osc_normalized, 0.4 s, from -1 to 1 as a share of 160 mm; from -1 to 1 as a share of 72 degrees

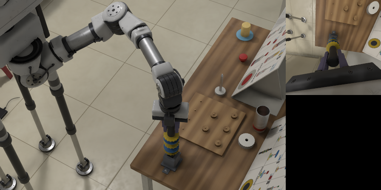R 762 112 230, 2 0 -100, 88 47 1, 27. Camera 1260 -591 1528, -40 46 -79, 80 60 -5

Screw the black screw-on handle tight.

[-0.004, -0.002, -0.007, 0.009, -0.002, -0.623, 0.66]
